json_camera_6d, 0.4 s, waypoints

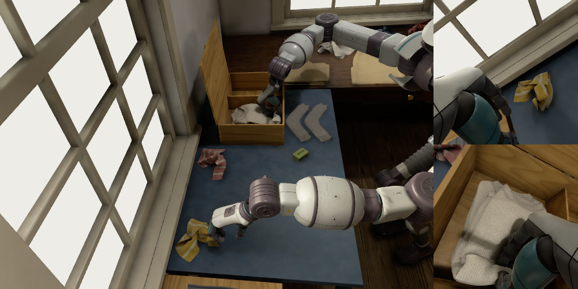R 280 -147 1724, 46 75 48, -80 10 60, 9, tips 21 35 153, 30 64 151, 6 64 149. L 44 292 1135, 11 73 67, 99 0 -17, 31, tips 21 -32 153, 30 -84 154, 6 -83 155. Base. Camera 1156, -11 -73 -67
{"right": {"position": [0.280, -0.147, 1.724], "rotation": [-0.397, 0.655, -0.643, -0.797, 0.101, 0.595], "gripper": 0.009, "thumb": [0.021, 0.035, 0.153], "index": [0.030, 0.064, 0.151], "middle": [0.006, 0.064, 0.149]}, "left": {"position": [0.044, 0.292, 1.135], "rotation": [0.126, -0.682, 0.720, 0.986, 0.004, -0.169], "gripper": 0.031, "thumb": [0.021, -0.032, 0.153], "index": [0.030, -0.084, 0.154], "middle": [0.006, -0.083, 0.155]}, "base": [0.000, 0.000, 0.000]}

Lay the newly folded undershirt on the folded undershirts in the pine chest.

{"right": {"position": [0.274, -0.142, 1.736], "rotation": [-0.398, 0.656, -0.641, -0.795, 0.102, 0.598], "gripper": 0.044, "thumb": [0.022, 0.032, 0.154], "index": [0.028, 0.098, 0.155], "middle": [0.006, 0.098, 0.156]}, "left": {"position": [0.042, 0.292, 1.137], "rotation": [0.127, -0.682, 0.721, 0.985, 0.002, -0.171], "gripper": 0.031, "thumb": [0.021, -0.032, 0.153], "index": [0.030, -0.084, 0.154], "middle": [0.006, -0.084, 0.155]}, "base": [0.000, 0.000, 0.000]}
